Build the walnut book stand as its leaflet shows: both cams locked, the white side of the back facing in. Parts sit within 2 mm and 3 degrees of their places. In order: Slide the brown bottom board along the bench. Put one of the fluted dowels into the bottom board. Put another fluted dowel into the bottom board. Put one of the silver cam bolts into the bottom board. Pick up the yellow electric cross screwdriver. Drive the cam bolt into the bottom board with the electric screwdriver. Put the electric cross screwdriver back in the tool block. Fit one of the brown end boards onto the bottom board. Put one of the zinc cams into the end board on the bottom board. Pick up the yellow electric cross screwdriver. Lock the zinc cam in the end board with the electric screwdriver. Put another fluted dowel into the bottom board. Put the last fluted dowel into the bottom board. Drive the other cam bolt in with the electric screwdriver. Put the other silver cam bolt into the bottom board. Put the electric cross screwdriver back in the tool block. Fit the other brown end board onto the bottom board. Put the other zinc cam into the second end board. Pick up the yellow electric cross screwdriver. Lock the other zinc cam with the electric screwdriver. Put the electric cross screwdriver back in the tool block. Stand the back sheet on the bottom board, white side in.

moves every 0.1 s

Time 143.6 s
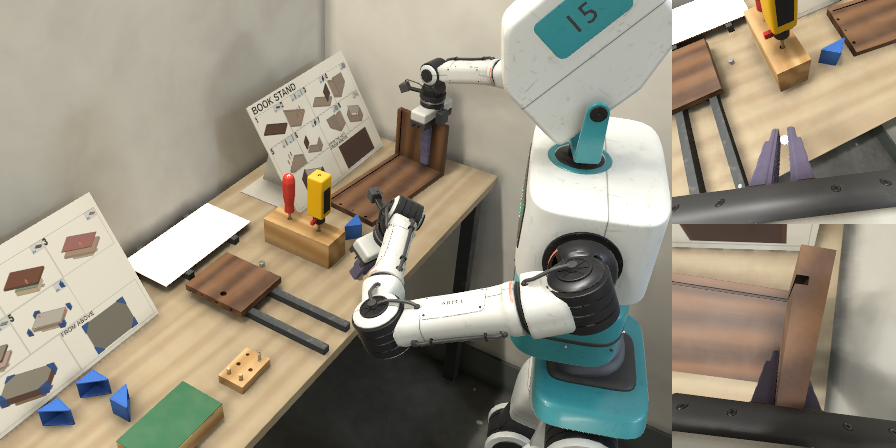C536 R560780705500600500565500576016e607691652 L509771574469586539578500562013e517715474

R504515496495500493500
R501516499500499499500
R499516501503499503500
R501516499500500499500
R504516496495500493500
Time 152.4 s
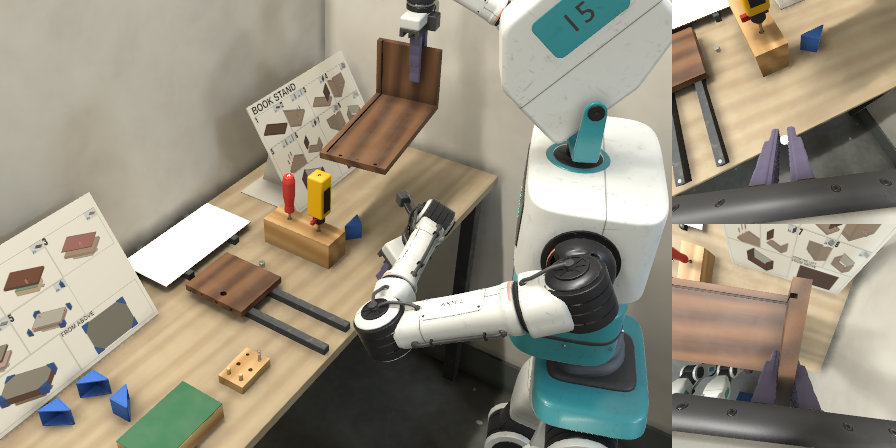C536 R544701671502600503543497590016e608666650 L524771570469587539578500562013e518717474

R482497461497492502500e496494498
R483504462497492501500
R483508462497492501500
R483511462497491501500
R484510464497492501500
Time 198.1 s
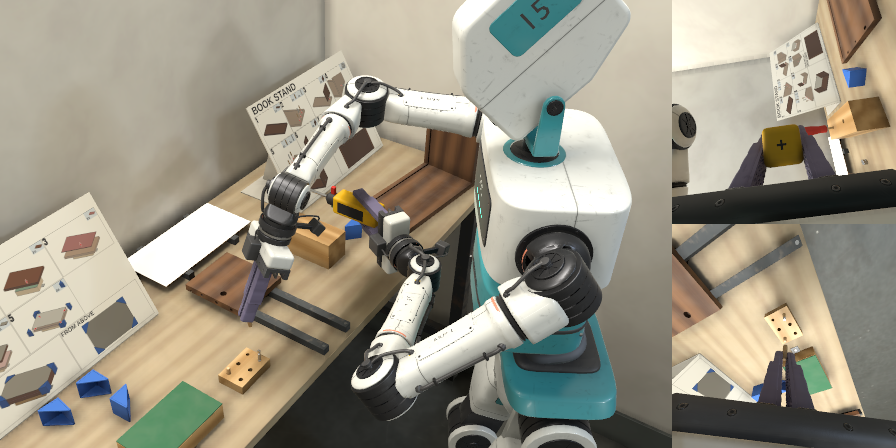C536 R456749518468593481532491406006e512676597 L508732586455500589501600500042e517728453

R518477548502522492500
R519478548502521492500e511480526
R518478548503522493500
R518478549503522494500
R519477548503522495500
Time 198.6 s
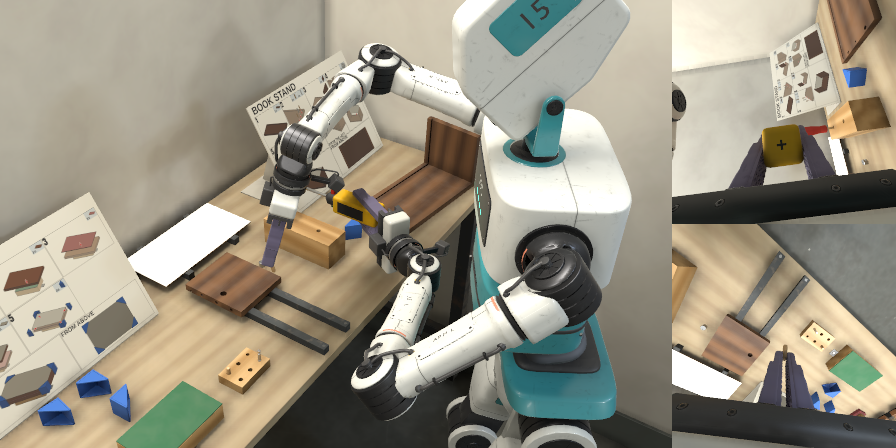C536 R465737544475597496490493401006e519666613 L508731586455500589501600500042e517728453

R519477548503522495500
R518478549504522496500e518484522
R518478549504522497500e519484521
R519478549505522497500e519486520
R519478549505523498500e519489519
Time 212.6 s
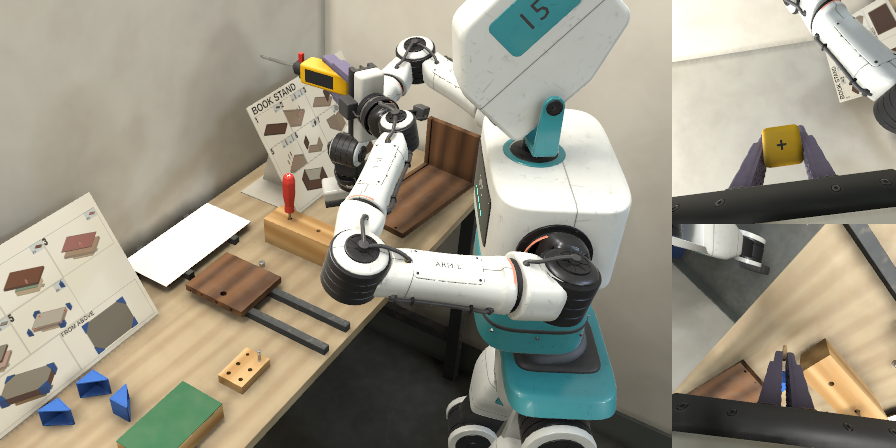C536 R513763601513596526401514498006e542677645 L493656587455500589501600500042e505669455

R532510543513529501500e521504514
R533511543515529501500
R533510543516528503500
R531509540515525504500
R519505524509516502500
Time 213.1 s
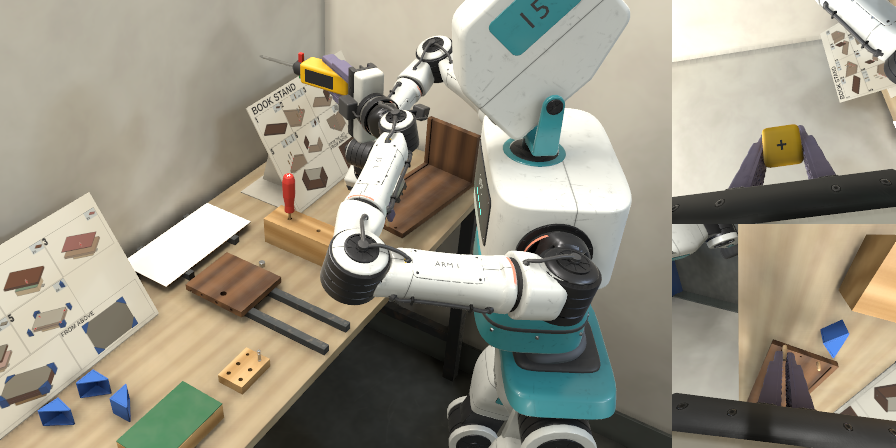C536 R530769625526588540414502551006e555680653 L493657587455500589501600500042e505669455

R506502507
R500500500
hold
hold
hold
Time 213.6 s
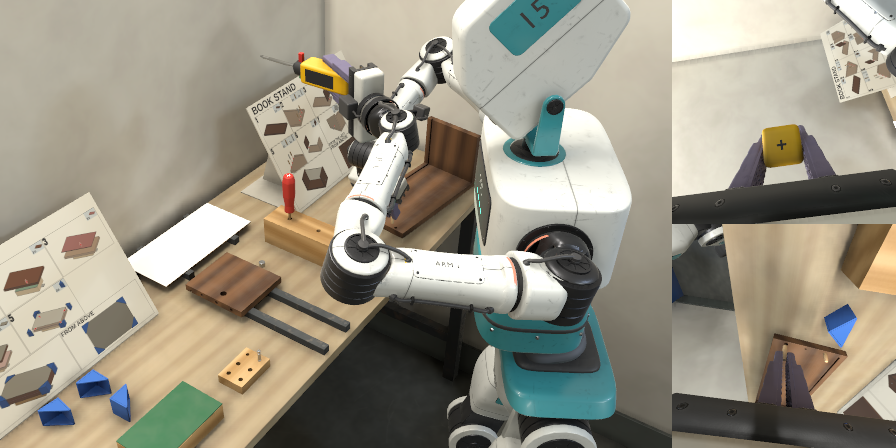C536 R532769627528587541417501556006e556681653 L493657587455500589501600500042e505669455

hold
R500499499
hold
R500500499
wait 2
R505507509501500500500
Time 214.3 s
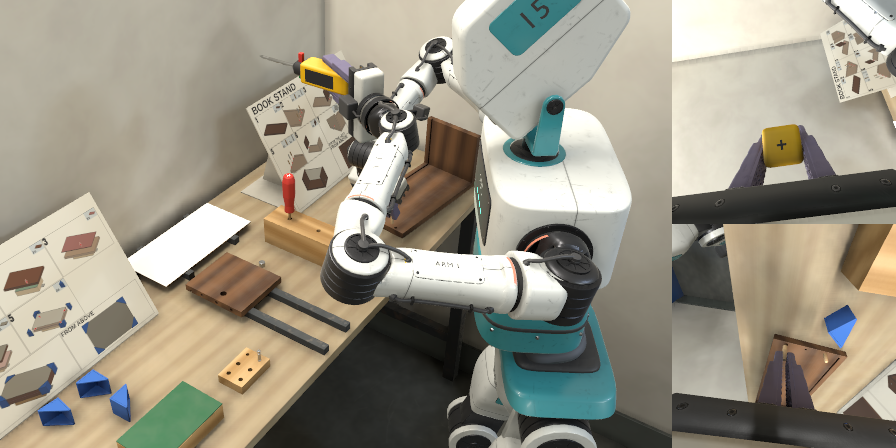C536 R532770627528587541417501555006e556681653 L493656587455500589501600500042e505669455

R509513516
R508515514501500501500
R504514508
R502511503
R501508501
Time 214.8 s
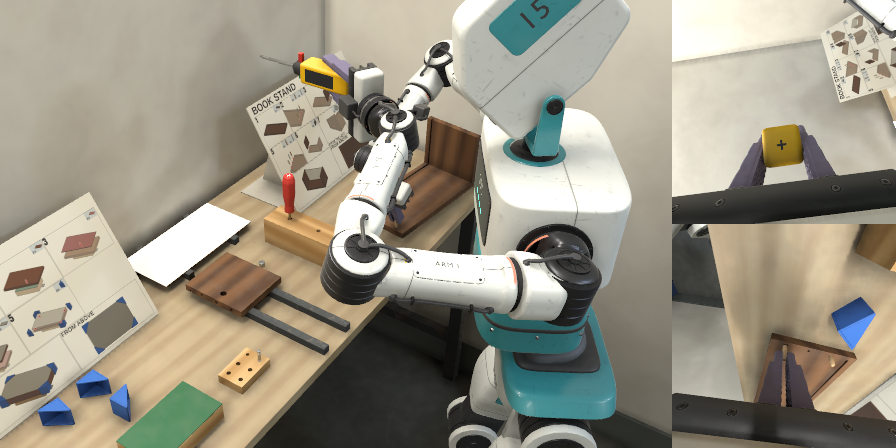C536 R535777632528586542417500555006e559684655 L493657587455500589501600500042e505669455

R500506500
R499506500
R500510500
R500513500e499509499
R500516500
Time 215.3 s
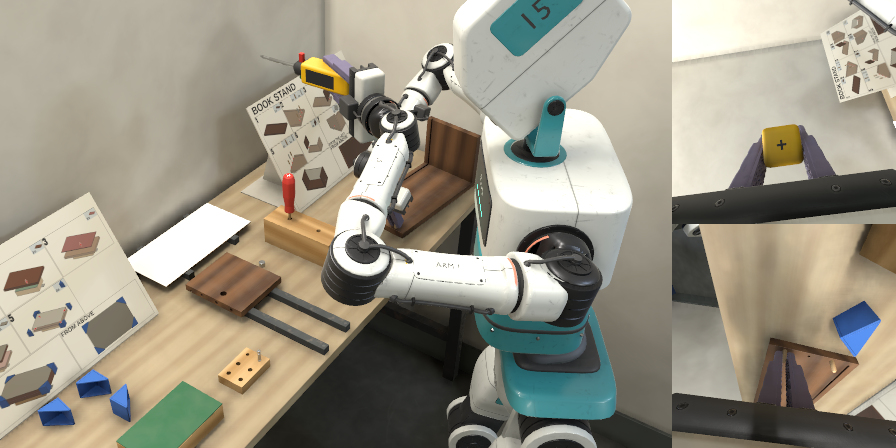C536 R535780632528586543417499556007e558685654 L494657586455500589501600500042e505669455

R500517500
R500513500
R500511500
R500505500
R500498500
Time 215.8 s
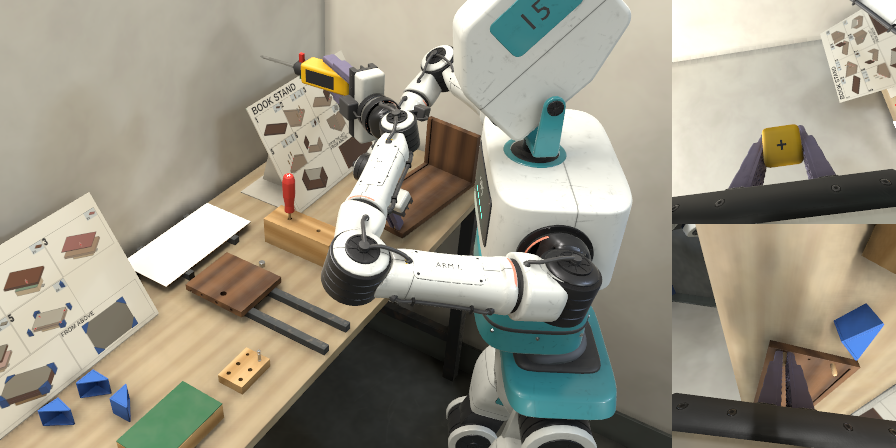C536 R535781632528586543417499556006e558687654 L493657587455500589501600500042e505669455

R500497500
hold
hold
hold
R500499500500500500513
R500500500
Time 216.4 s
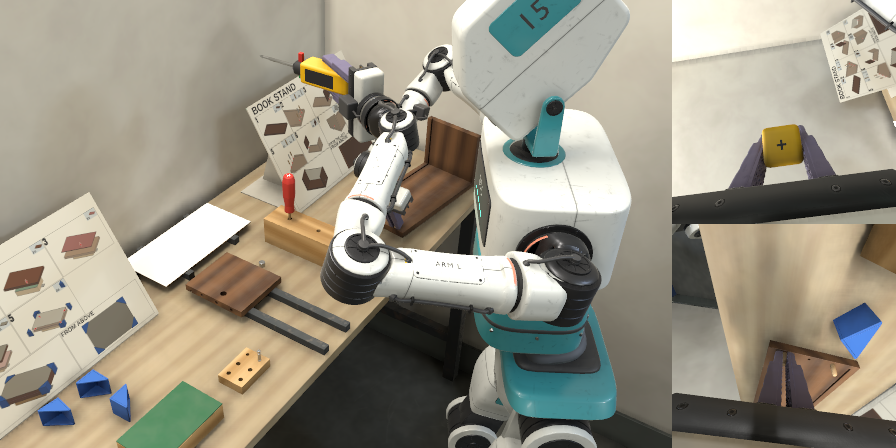C536 R534781632527587542417500555006e559686654 L493656587455500589501600500042e505669455

hold
hold
hold
hold
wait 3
R498485496
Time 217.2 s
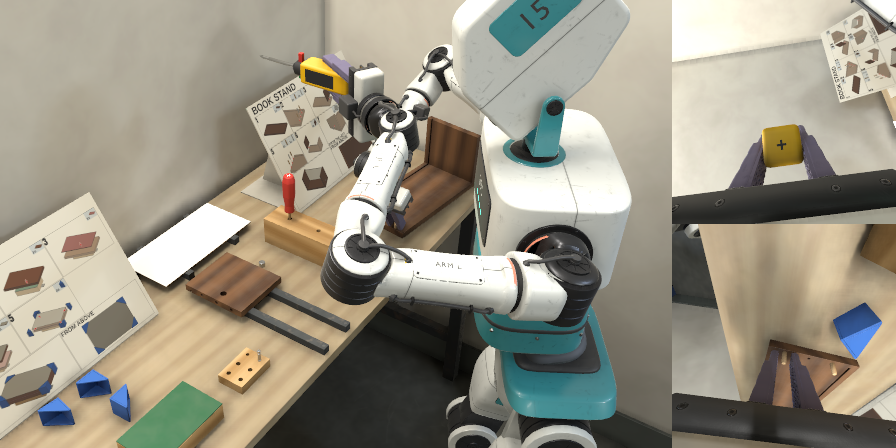C536 R535781632527587542417499555019e559686654 L493656587455500589501600500042e505669455

R494471491499498500500
R486473478494490498500
R478482466489480496500
R472491459486472496500e475492488
R469498455484469496500e474494487
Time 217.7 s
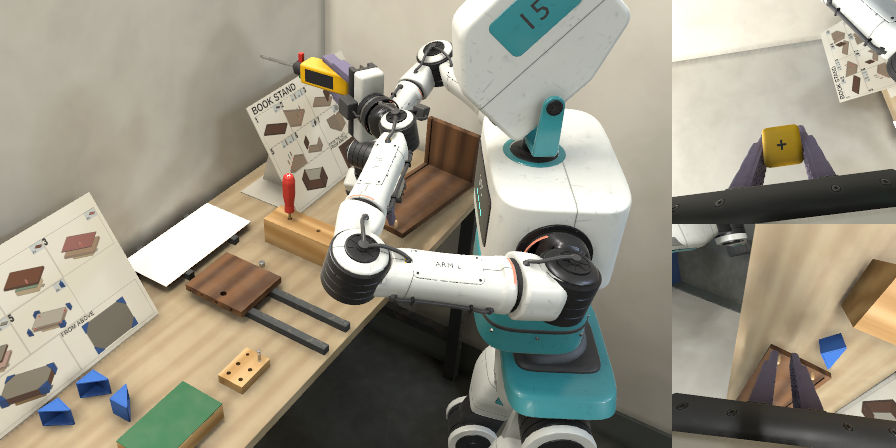C536 R525769618520591536405509530019e553682652 L493657587455500589501600500042e505669455

R469501454484467497500e474497485
R469501454485466499500e477496486
R469500453486466500500
R469500453487465502500
R469500453489465503500
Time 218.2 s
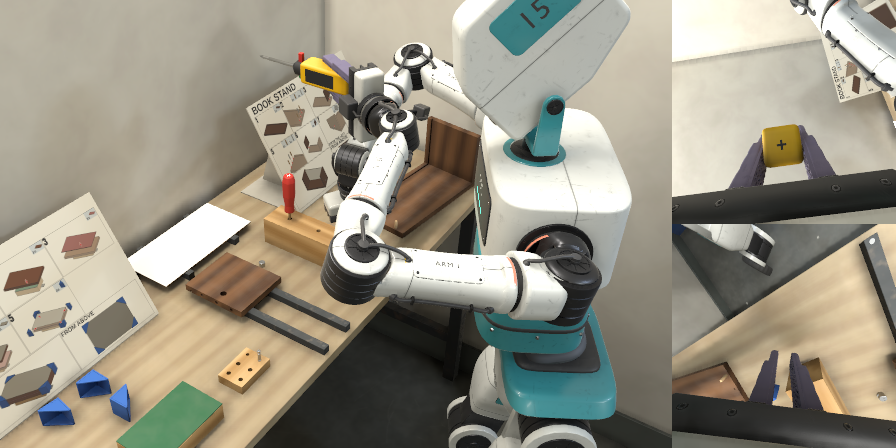C536 R509770592506598519408512464019e539681643 L493657587455500589501600500042e505669455

R469500454490465504500
R469499454490465505500
R469499454491465506500e483500483
R468499454493464507500e482500481
R468499453494464509500e483503480
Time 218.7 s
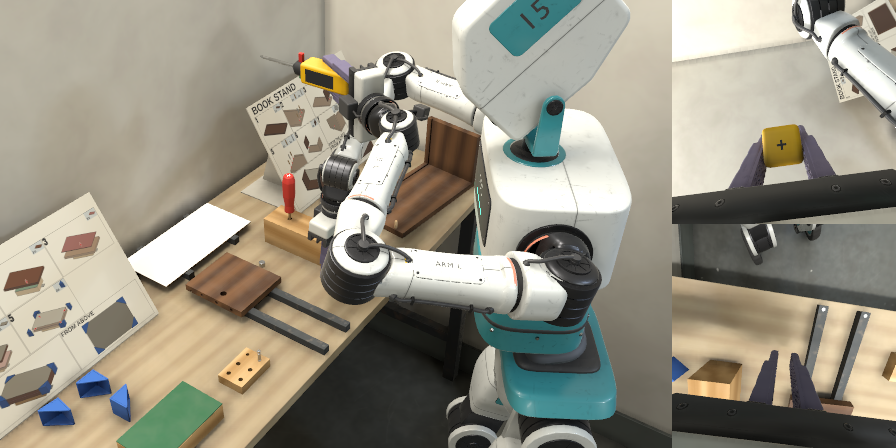C536 R492769567490600501451496413019e528681632 L493657587455500589501600500042e505669455

R469499453495465510500e484503480
R469498454496465511500e485504480
R469498454497465513500e486503479
R468498454498466514500
R468498454499466515500
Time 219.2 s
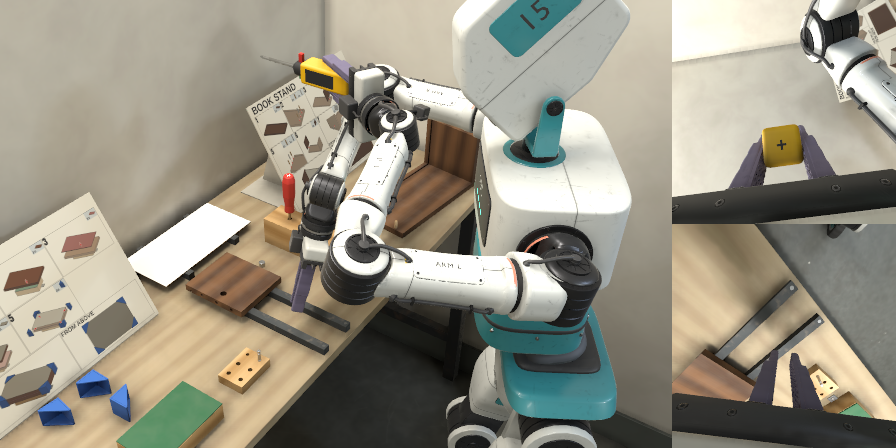C536 R475769541475595483517487402019e520683619 L493657587455500589501600500042e505669455

R469498454500467516500
R469498455501467518500
R471497458501470518500
R482499474501482511500
R494500492500494504500
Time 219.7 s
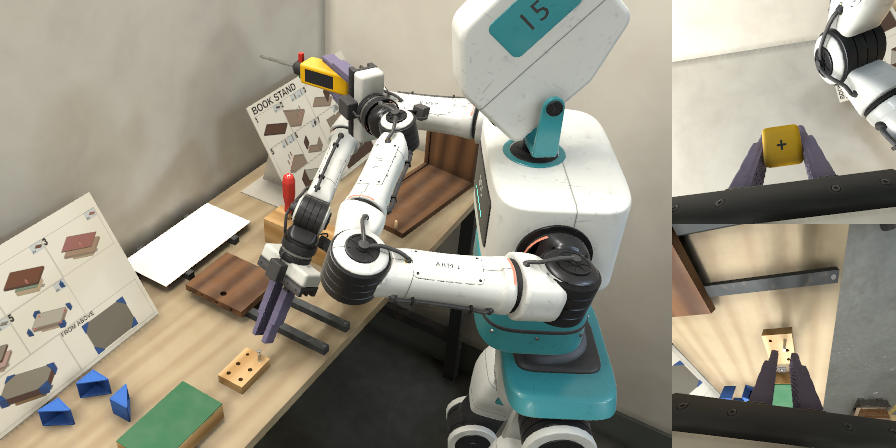C536 R461767518464587468567500426019e514687606 L493656587455500589501600500042e505669455

hold
hold
hold
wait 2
R500500501
hold
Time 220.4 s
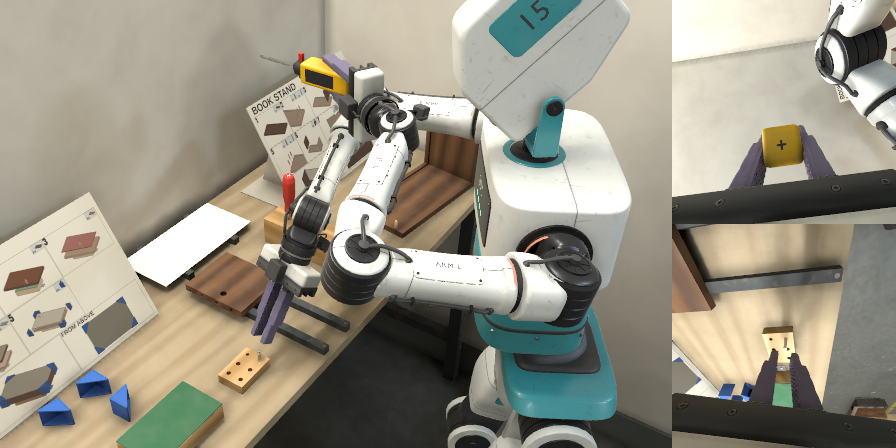C536 R461767519463587467567500426019e514687607 L493657587455500589501600500042e505669455

hold
R497507498
R494514495
R494517494e498508491
R496515496499499500500e498507492
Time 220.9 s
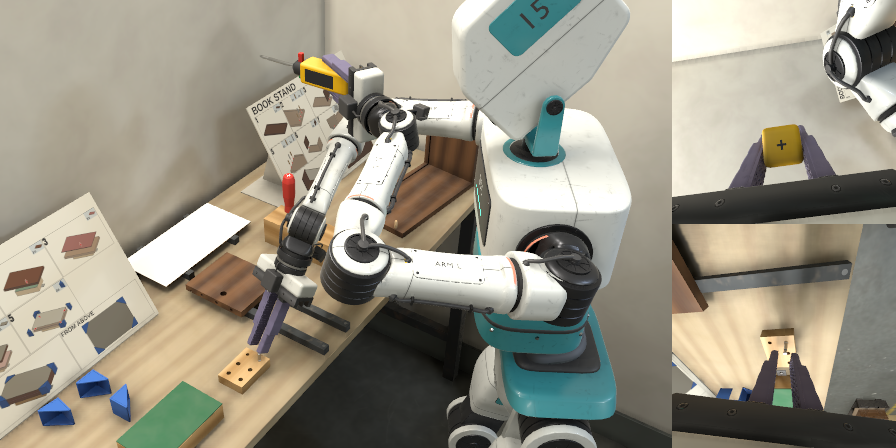C536 R459773517463587467568500426019e514690604 L493656587455500589501600500042e505669455

R498513498
R500512499
R500507500
hold
hold
R500500500500500500481
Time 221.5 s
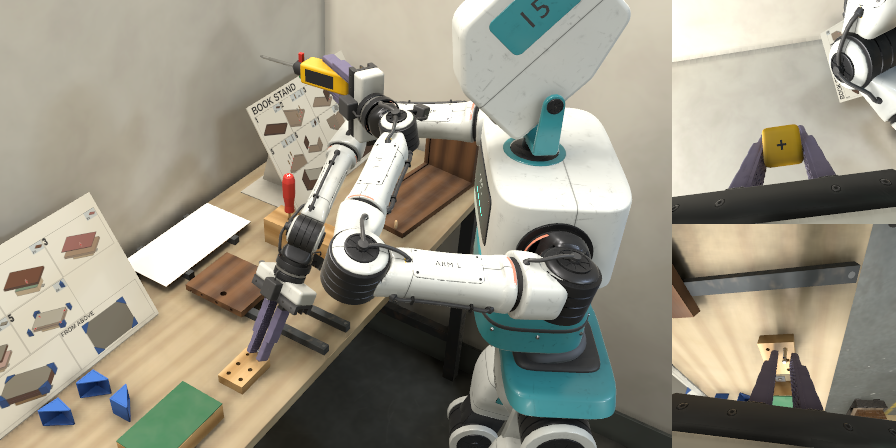C536 R458777516464587466568500427019e514692603 L493657587455500589501600500042e505669455

hold
hold
hold
hold
hold
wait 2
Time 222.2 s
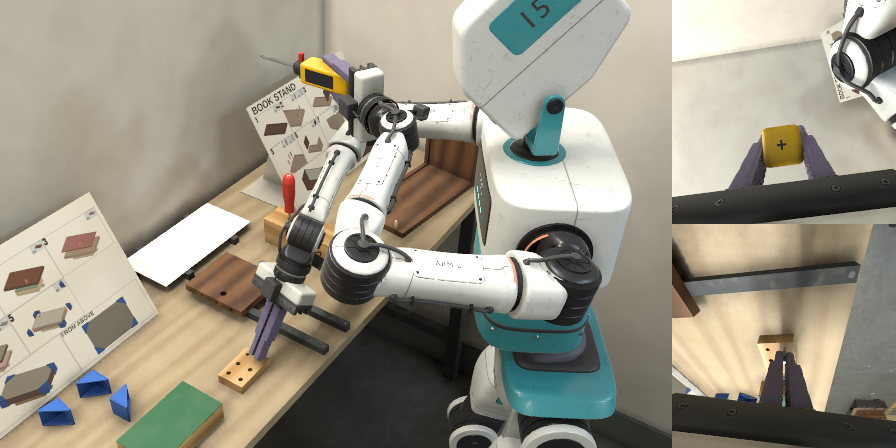C536 R458777516464587466568500427005e514692603 L493656587455500589501600500042e505669455

R500490500
R501480502500501500500
R505471510500506497500
R511469519500512493500
R520480534500520489500
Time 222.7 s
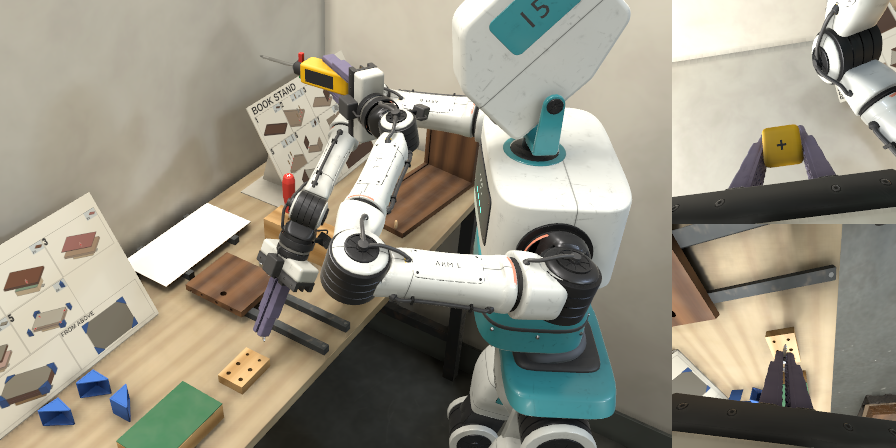C536 R462765523465589470558495418005e515686607 L493656587455500589501600500042e505669455

R527495546500528486500e511487527 Le500501500
R529501551500532486500
R530502552502533487500
R531502552503533488500
R530502552503534489500
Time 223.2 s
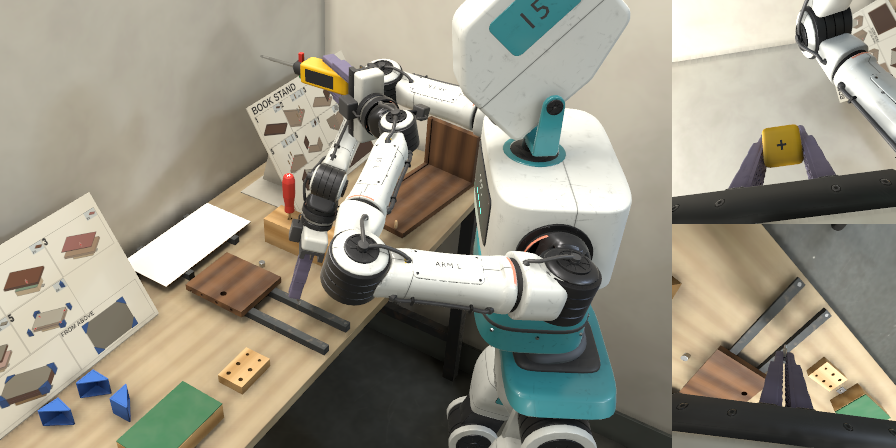C536 R477765551474596490499490401005e522681623 L493656587455500589501600500042e505669455

R530502552503534489500e517493524
R531502552504534490500e517494522
R531501552505534492500e518495521
R531501552506534493500
R531501553508535495500
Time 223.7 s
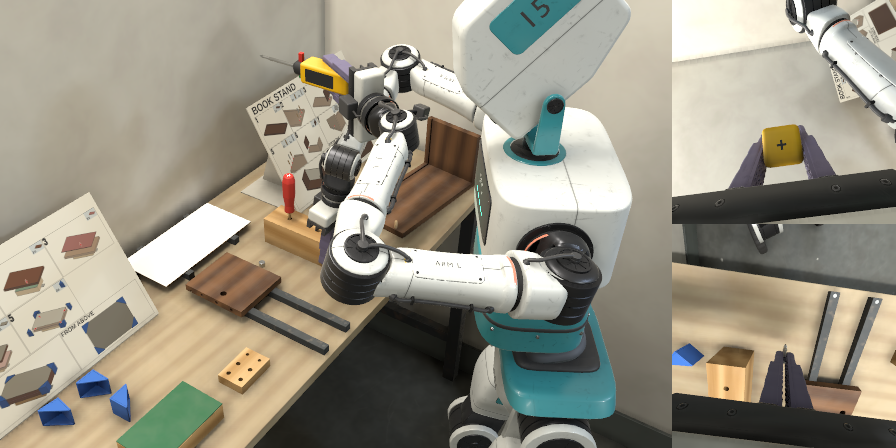C536 R493765579489599510439501421005e532678636 L493656587455500589500600500042e505669455

R531500553509535497500
R530500552510534499500
R530502552511534500500e520499515
R530503551511533501500
R530503550511532501500
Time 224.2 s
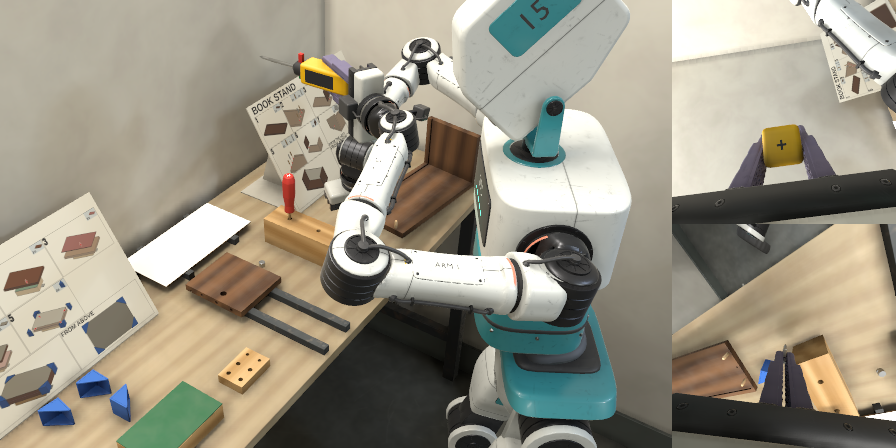C536 R509766607501595531404509474005e545679647 L493657587455500589501600500042e505669455

R529504550512532502500
R529506550513531503500
R529506549513530505500
R527505545513528506500e523505510
R517503528509517504500e511500504
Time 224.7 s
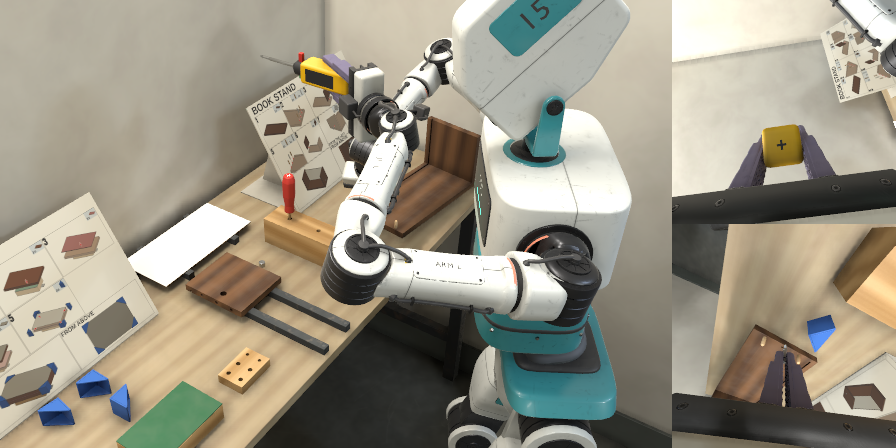C536 R524769633515587546405500530005e559682654 L493656587455500589500600500042e505669455

Re501499500
hold
hold
R501500500500500500500
hold
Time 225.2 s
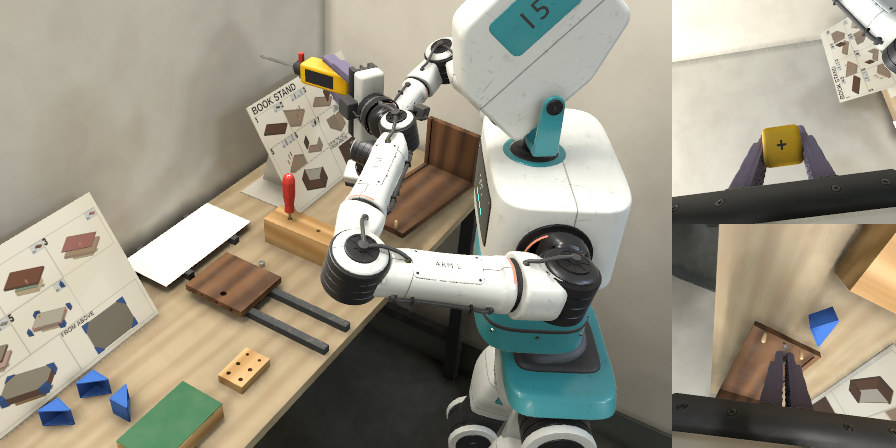C536 R524769634515587547405500532005e559682654 L493657587455500589501600500042e505669455

R502503505
R505509513500500499500
R506514515
R505515511
R502511505
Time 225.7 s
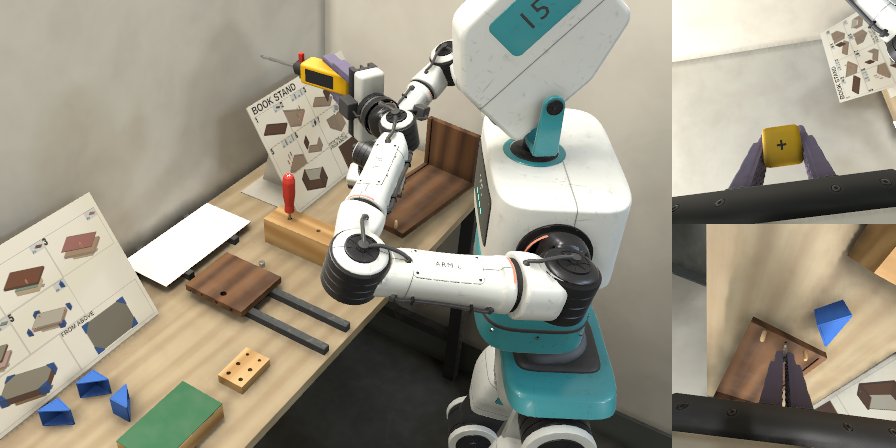C536 R526775639516586547405501532005e563684656 L493657587455500589501600500042e505669455

hold
R500500500
hold
hold
R500500500500501500500
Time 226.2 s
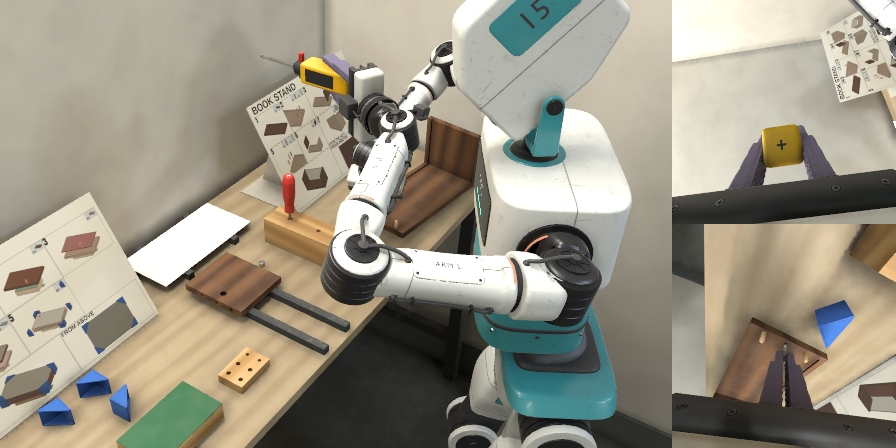C536 R526775639516587547405500532005e563684656 L493656587455500589501600500042e505669455

hold
R500501500
R500502499
R500503499
R500503500
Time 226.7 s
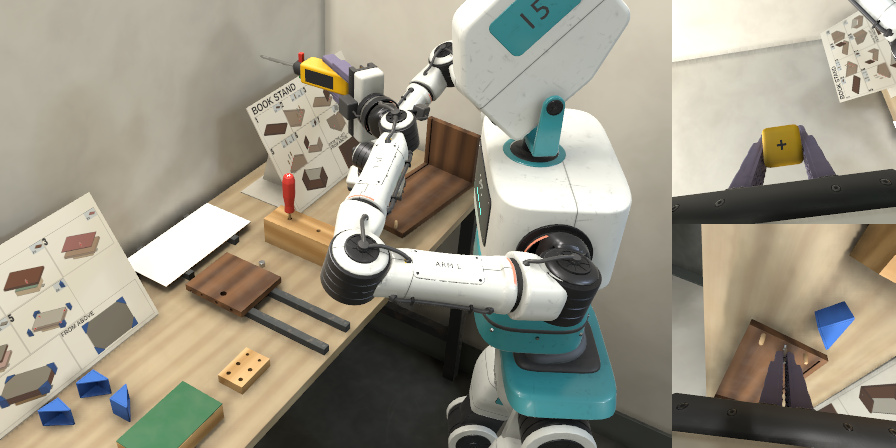C536 R526776639517586547405500532005e562684656 L493656587455500589501600500042e505669455

R500503500
R500504500
hold
hold
R500505501499500501500
hold
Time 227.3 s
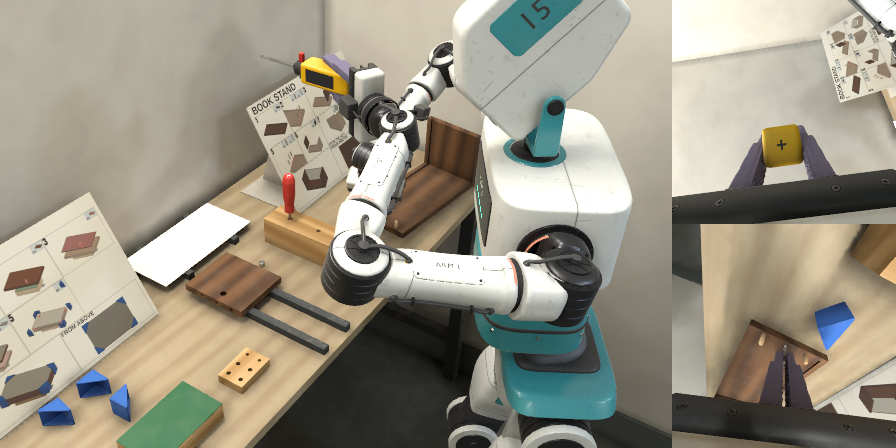C536 R526776639517586548405500532005e562684655 L493656586455500589500600500042e505669455

hold
hold
R500501500
R500498501
R501498501
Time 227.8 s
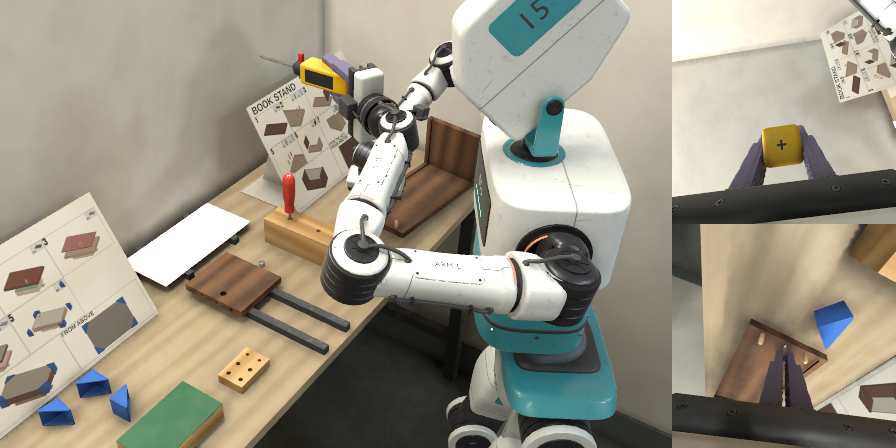C536 R526776639516587547405500532005e563684656 L493657587455500589501600500042e505669455

R501498501
R501501501
R500503501
R500504500
R500504499
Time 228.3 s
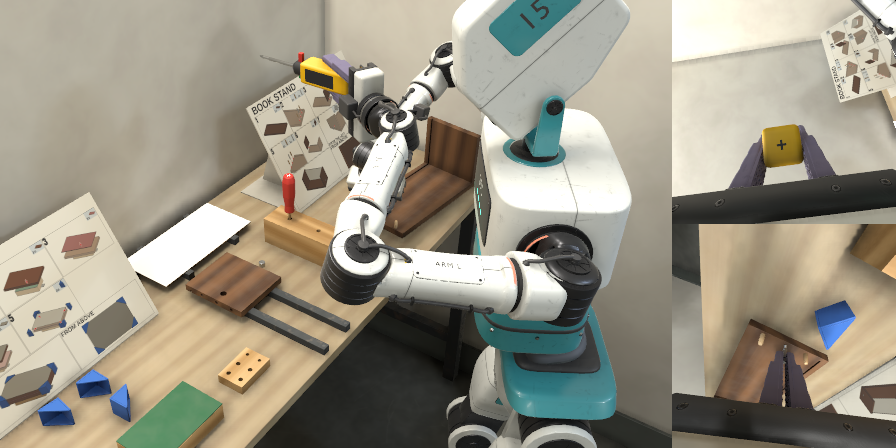C536 R526777640516587547405500532005e563685656 L493656587455500589501600500042e505669455

hold
hold
hold
R500501499499500500514
R500500499
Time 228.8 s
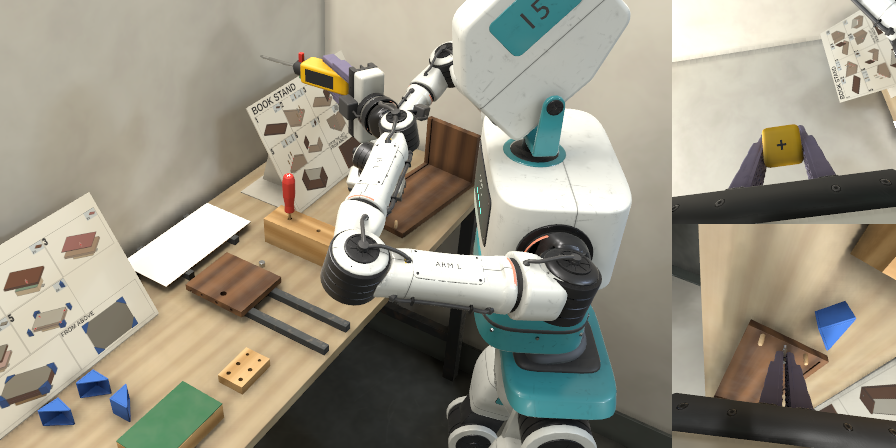C536 R526777640516587547405500532005e563685656 L493657587455500589501600500042e505669455

hold
R500500499500500500500
R500500499
hold
hold
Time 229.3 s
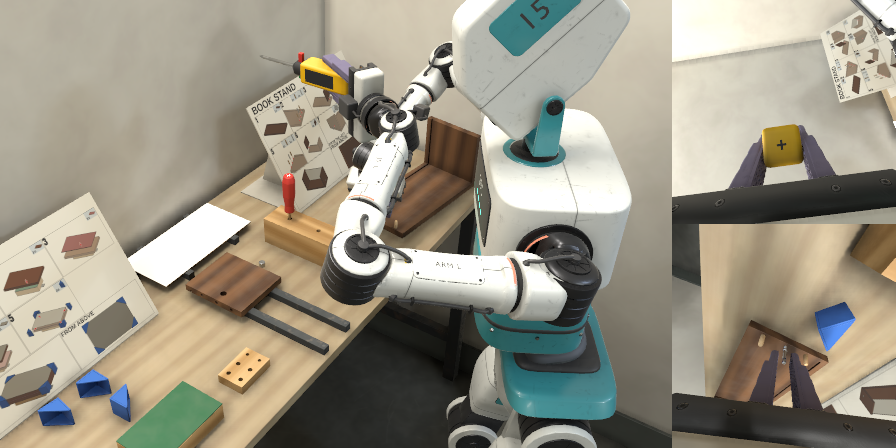C536 R526777639516587547405500532019e562685656 L493656587455500589501600500042e505669455

hold
hold
R499487497
R497474493
R491467487
R484466483
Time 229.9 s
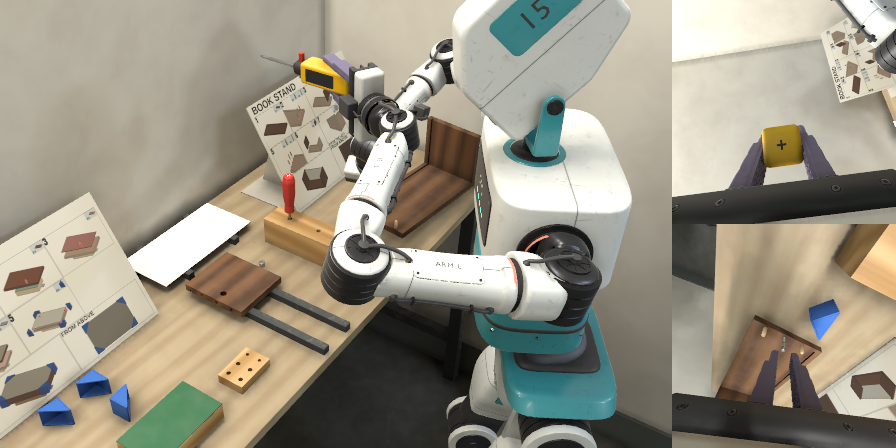C536 R524766635516587547405500532019e562682656 L493656587455500589500600500042e505669455

R477468479e475485490
R473472477e468484485
R472473476
R474475477
R484485486
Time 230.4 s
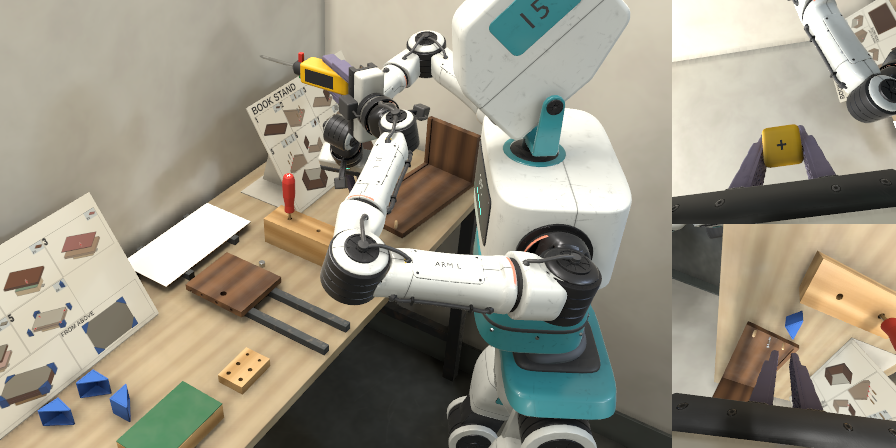C536 R510751623516587547405500532019e547675648 L493656587455500589501600500042e505669455

R494495495
hold
hold
B500500499
B500500494
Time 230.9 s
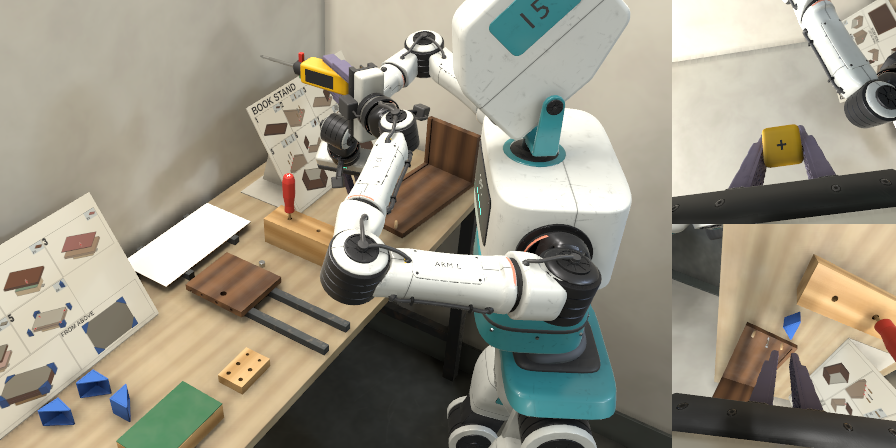C536 R510750623516587547406500533019e546675647 L493657587455500589501600500042e505669455

B499500484
B498500472
R501500501 L502499501 B498500461
B497500452
R501500501 B497500443
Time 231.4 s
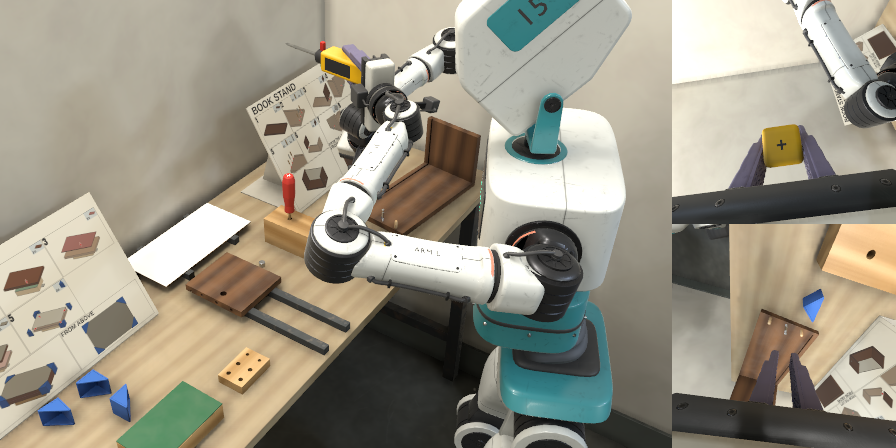C536 R526751634523587544411500545019e562675652 L505657601468500595501600500042e498669466

B496500436
L501499501 B496500430
R501500500 B496501425
B496501423
B496500423
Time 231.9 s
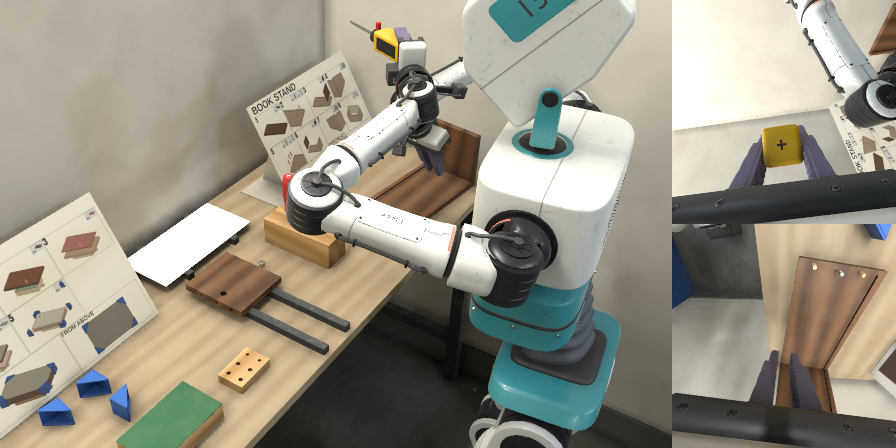C536 R562751649534587536427500568019e601675656 L533656623495500600500600500042e489669495

B496500424
B496500426
B496500431
B496500437
B496500445
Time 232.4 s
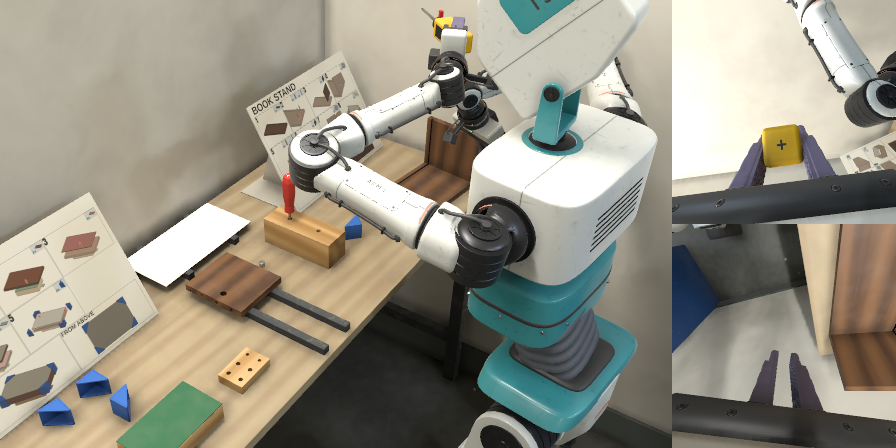C536 R599751653542587526447500585019e639675650 L564656636522500598500600499042e489669524

B497500454
R499500500 L499499499 B498500464
B499500475
B500500486
R498500499 L498500499
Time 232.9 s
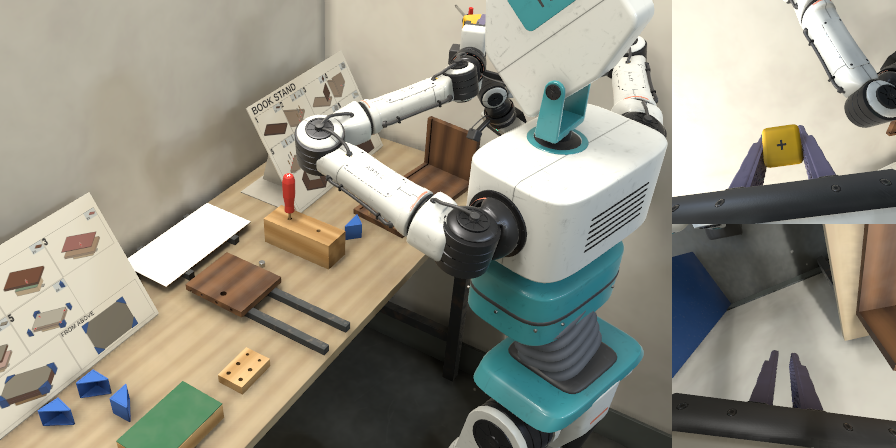C536 R613751652545587522456500590019e655675643 L576656638532500595500600499042e491669537

hold
hold
L501499500
hold
hold
hold
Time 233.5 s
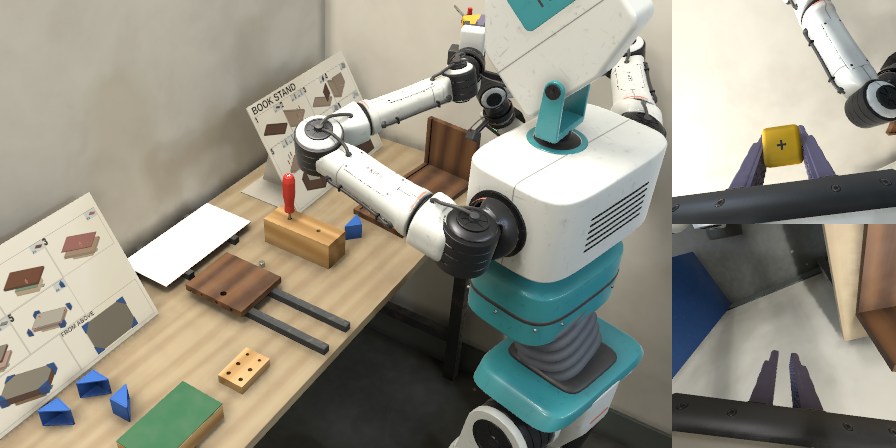C536 R612751652545587522456500590019e655675644 L576657638531500595500600499042e490669537

R502500520 L487520502488498490500
R503500541 L473542505476495480500
R504500548 L467550507473492476500
R503500545 L468549506473490476500
R503500528 L469548504473488477500
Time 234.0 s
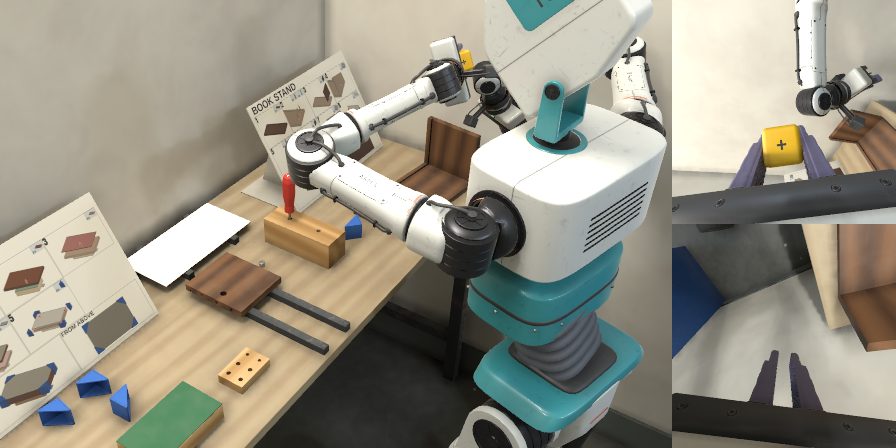C536 R613751671545587521457501590019e655675644 L563677641526527593535587465042e487675534

R501500510 L468547503474486478500e497507497
L468548503474484479500
L468548503475481480500
L469548503476479481500
L469547503477478482500
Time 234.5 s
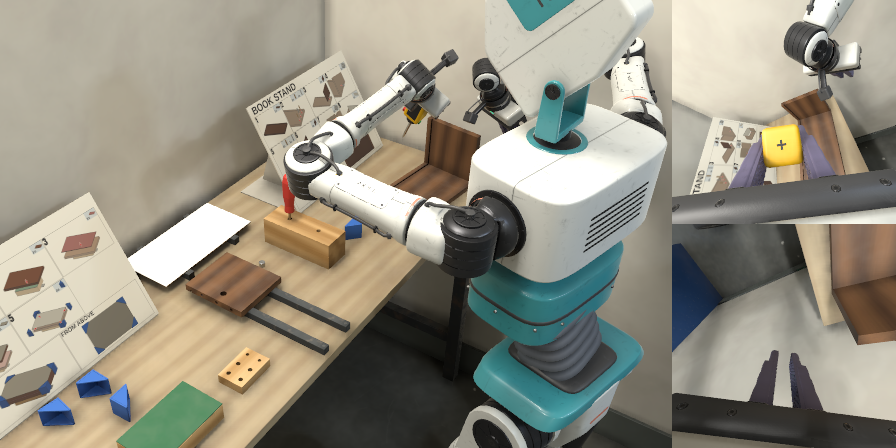C536 R614751673545587522456500590019e655675644 L545704642516561578578541452042e487681535

L468546503477476484500
L468546502478474485500
L468546502479472487500e512505514
L470542501481473489500e513505514
L482525500489483494500e509502510
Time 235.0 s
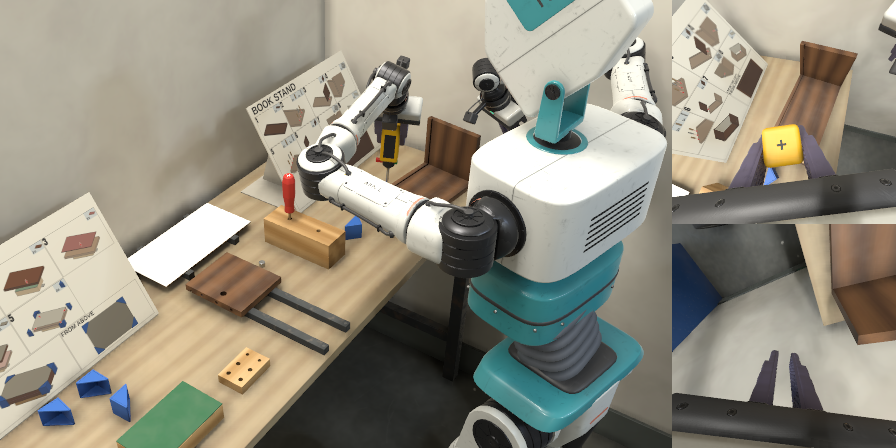C536 R614751673545587522456500590019e655676644 L528729644505585552599501489042e492685542

L494508499
hold
hold
hold
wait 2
L500499500499500500500
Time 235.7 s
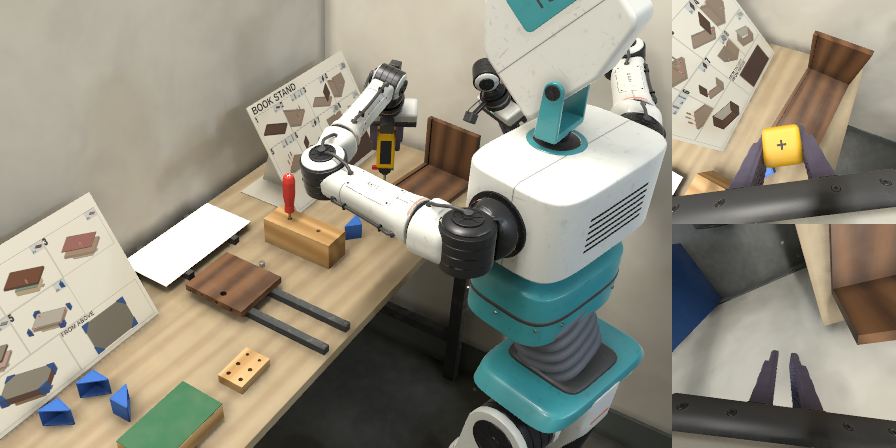C536 R614751673545587522456500590019e655676644 L526731643503586550600500494042e493685542

R499500500
L501499500500500500500
hold
hold
L500505499
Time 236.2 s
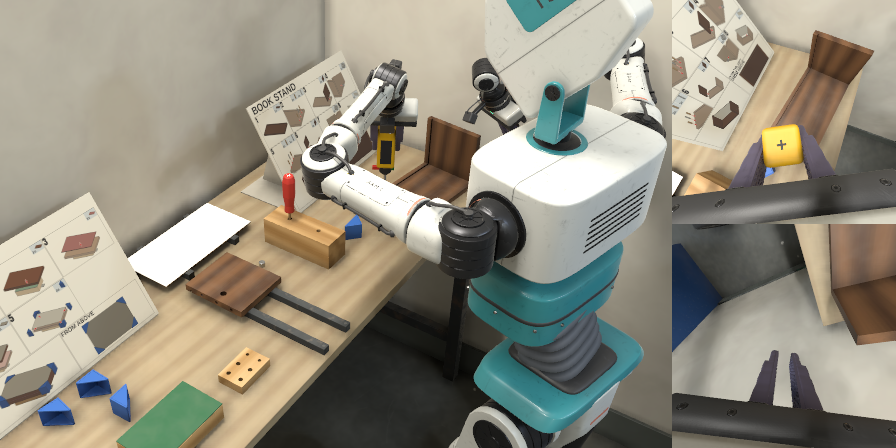C536 R613751673545587522456500590019e655676644 L527731643503587550600500494042e493685542

L500511499
L499509499
hold
hold
hold
L501500500
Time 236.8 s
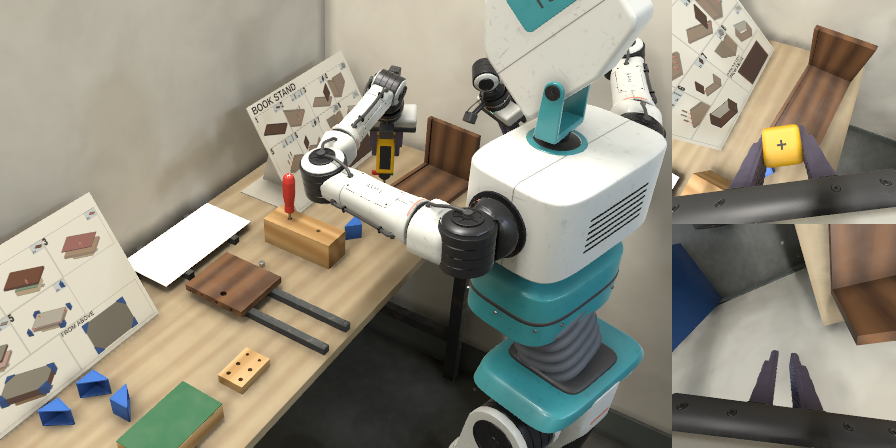C536 R613751673545587522456500590019e655676644 L526735643503587550600500494042e493687542

L502501500
L501503500
L500504499
L500504500
L500503500
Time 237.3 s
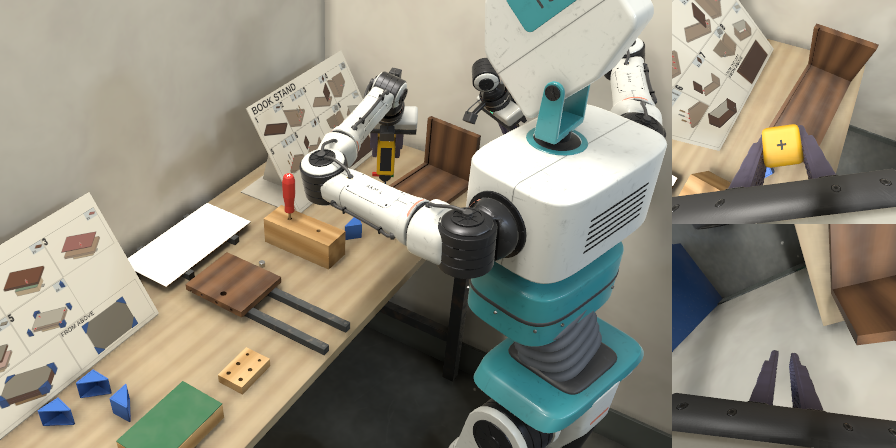C536 R613751673545587522456500590019e655676644 L527736643503586550600500494042e493688542

R500500500 L501504500
L500504500
hold
hold
R500500500
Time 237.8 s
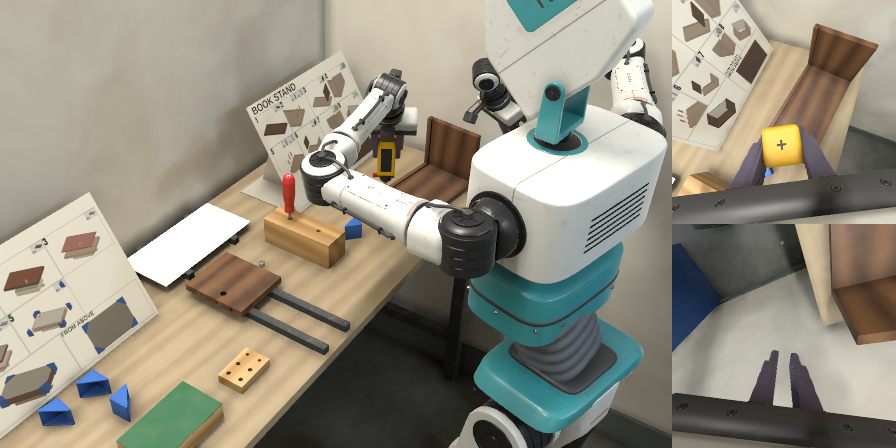C536 R613751673545587522456500590019e655676644 L527737643504586550600499494042e493689542

hold
hold
hold
L498502499
hold
